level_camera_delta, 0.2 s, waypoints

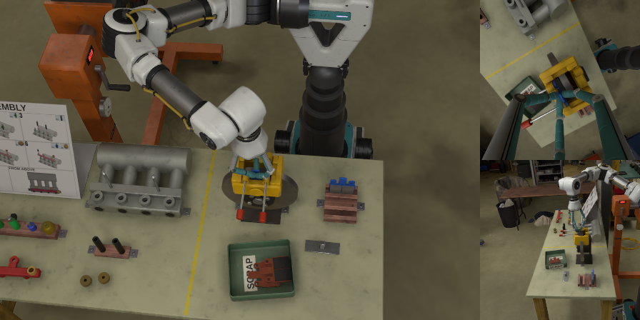R -65 1295 751, 4 100 5, 92 -5 39, 2, tips 0 -6 198, 9 5 200, -5 2 199. Camera 2319, -7 85 52, 100 8 0

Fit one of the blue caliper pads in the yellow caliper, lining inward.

R500500500500500500506t500496500i503502500m497502500
